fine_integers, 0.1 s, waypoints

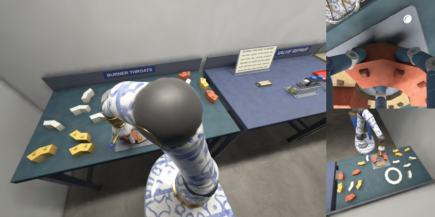R 332 250 59, 3 -2 -100, 85 53 2, 53, tips 0 -33 146, 28 18 146, -33 20 147. Base. Camera 14 134 653, 61 -14 -78, -22 -98 0
33169,24973,5950,15124,27128,34,5317,0,-3265,14555,2798,1756,14585,-3269,1951,14675,0,0,0

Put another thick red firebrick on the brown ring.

33171,24985,5826,15242,27061,30,4020,0,-3365,14555,2798,1856,14584,-3369,1951,14675,54,13,-4
